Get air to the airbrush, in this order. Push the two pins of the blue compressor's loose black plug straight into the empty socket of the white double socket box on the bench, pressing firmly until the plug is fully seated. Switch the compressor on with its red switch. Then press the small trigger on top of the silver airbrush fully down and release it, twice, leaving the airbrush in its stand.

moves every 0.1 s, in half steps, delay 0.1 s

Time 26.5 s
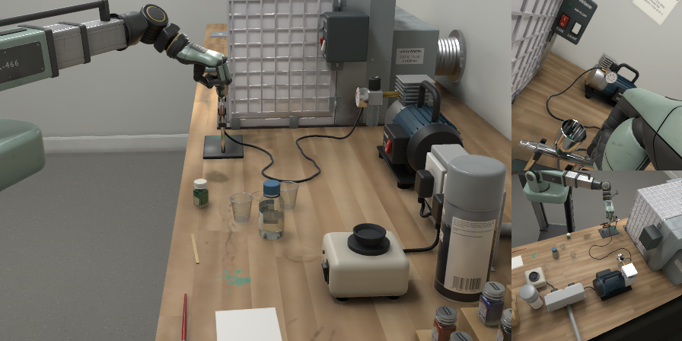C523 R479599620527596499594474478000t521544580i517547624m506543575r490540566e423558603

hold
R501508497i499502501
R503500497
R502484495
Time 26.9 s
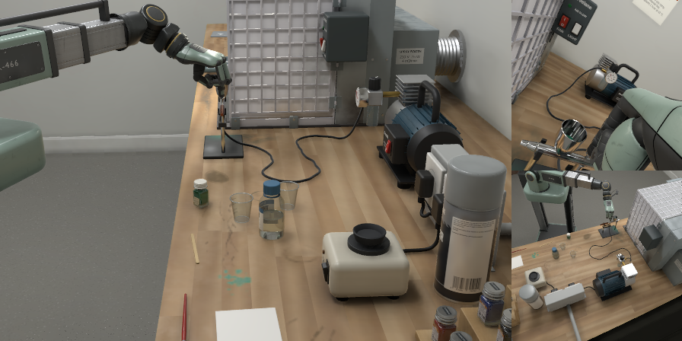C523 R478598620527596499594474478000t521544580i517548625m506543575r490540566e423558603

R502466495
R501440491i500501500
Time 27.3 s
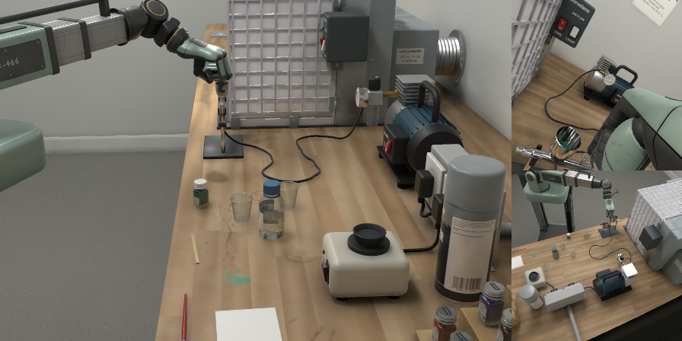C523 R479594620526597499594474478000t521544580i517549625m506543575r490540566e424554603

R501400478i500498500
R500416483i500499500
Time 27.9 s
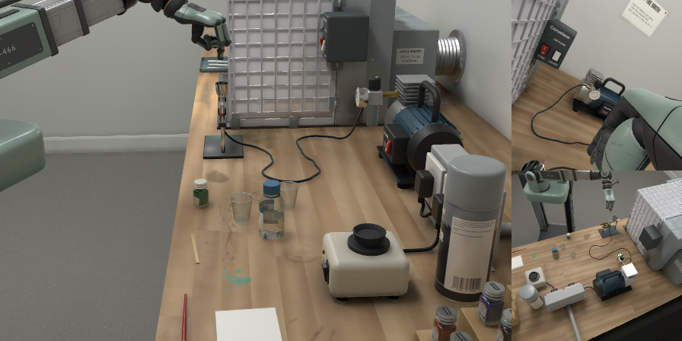C523 R479574617526597499594475478000t521545580i517548624m506543575r490540566e424537600

hold
R501500497
Rt499500508i499509503m500500504r500500501
Rt498491529i499526505m499505522r500499513
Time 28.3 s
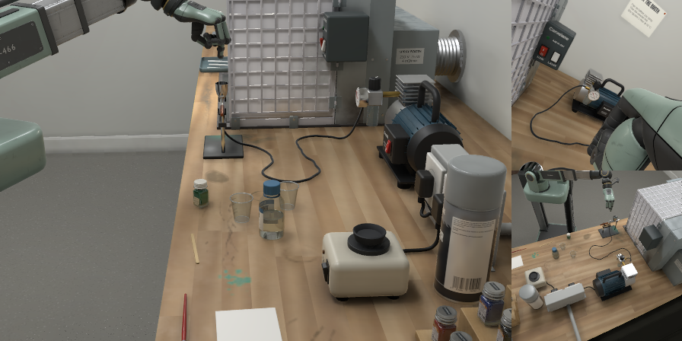C523 R479574617526597499594474478000t521545580i517548625m506543575r490540566e424537600

Rt495467542i501544502m498528543r498513541
Rt495449534i504546498m499552544r497544553
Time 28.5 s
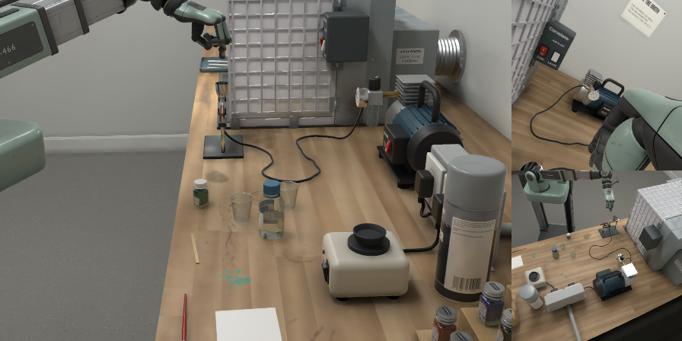C523 R479574617526597499594474478000t520544590i516557627m505543581r490539569e424537600

Rt496454516i503529497m501552528r497561541
Rt498471501i502518496m499535508r499550516
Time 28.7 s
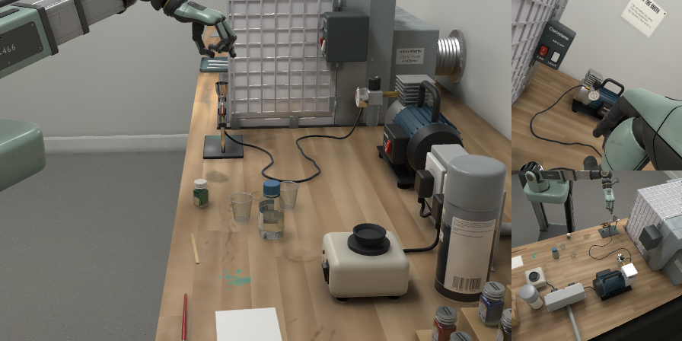C523 R479574617526597499594474478043t517518622i518586629m505566617r488550606e424537600

Rt500488498i502510497m499519500r501529501
Rt500494499r501513498
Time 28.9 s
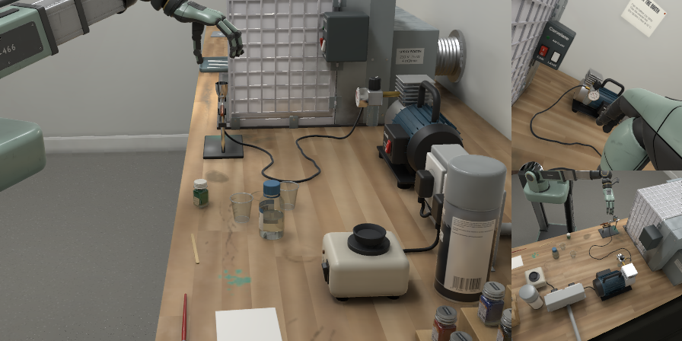C523 R479574617526597499594474478090t515493624i519599626m505597626r487594623e424537600

Rr500507499
hold
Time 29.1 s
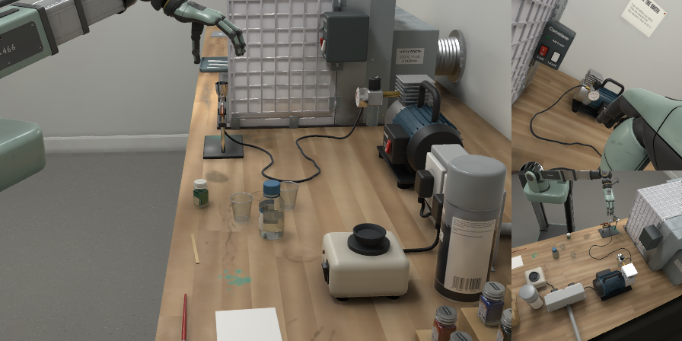C523 R479574617526597499594474478096t515488623i521604625m504606625r488605622e424537600

hold
hold
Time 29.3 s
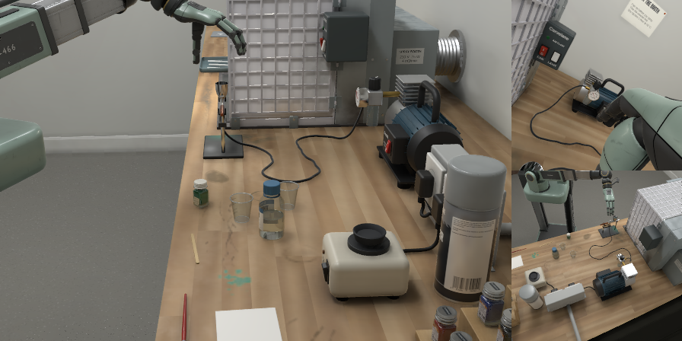C523 R479574617526597499594474478096t515487623i521604625m504606625r488606622e424537600

hold
hold
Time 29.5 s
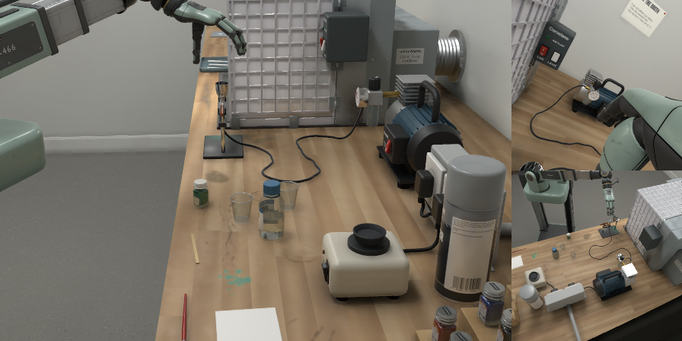C523 R479574617526597499594474478096t515487623i521604625m504606625r487606622e424537600

hold
hold
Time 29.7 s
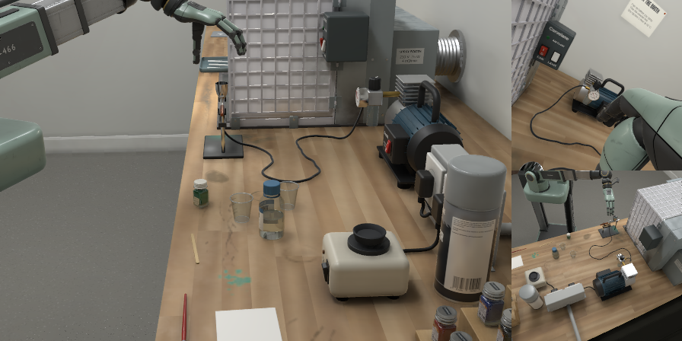C523 R479574617526597499594474478096t515487623i521604625m504606625r487606622e424537600

hold
hold
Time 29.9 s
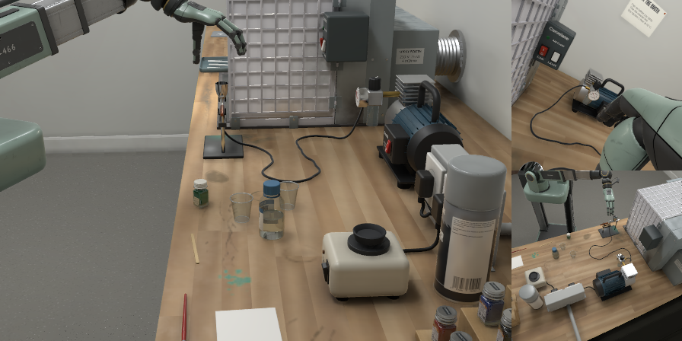C523 R479574617526597499594474478096t515487623i521604625m504606625r487606622e424537600

done
